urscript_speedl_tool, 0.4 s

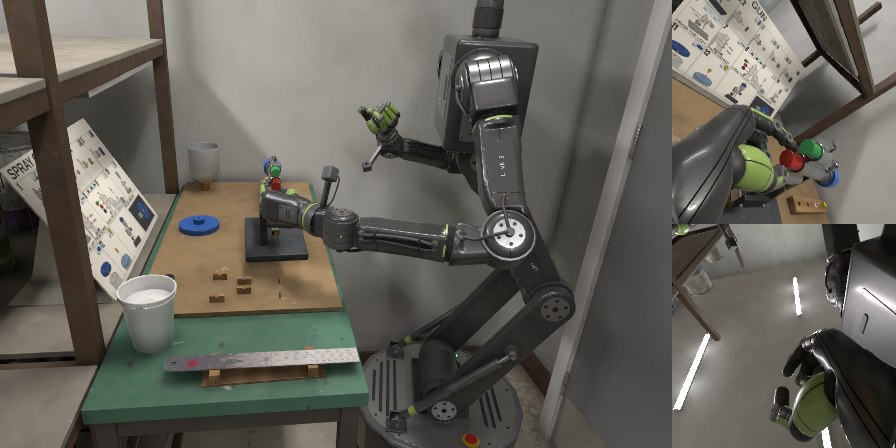R 82 228 1293, -67 -70 -24, 42 -10 -90, 5, tips 18 33 106, 18 62 108, 7 44 74, -10 40 66, -21 39 59. L -112 359 1013, -18 -1 98, 98 -1 18, 0, tips 5 -40 124, 26 -62 126, 7 -44 69, -10 -42 62, -21 -41 56. Base. Camera 534, 2 40 92, 100 -4 0

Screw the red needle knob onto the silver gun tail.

speedl(in_tool([-0.001, 0.001, 0.000, 0.00, 0.00, 0.00]), a=5) # right
rq_move(242) # right
set_thumb([0.000, 0.000, 0.000]) # right
set_index([0.000, 0.000, 0.000]) # right
set_middle([0.000, 0.000, 0.000]) # right
set_ring([0.000, 0.000, 0.000]) # right
set_little([0.000, 0.000, 0.000]) # right
speedl(in_tool([0.000, 0.000, 0.000, 0.00, 0.00, 0.00]), a=5) # left
rq_move(242) # left
set_thumb([-0.007, 0.027, 0.002]) # left
set_index([0.004, -0.026, 0.004]) # left
set_middle([0.000, 0.000, 0.000]) # left
set_ring([0.000, 0.000, 0.000]) # left
set_little([0.000, 0.000, 0.000]) # left
set_base([0.000, 0.000, 0.000])
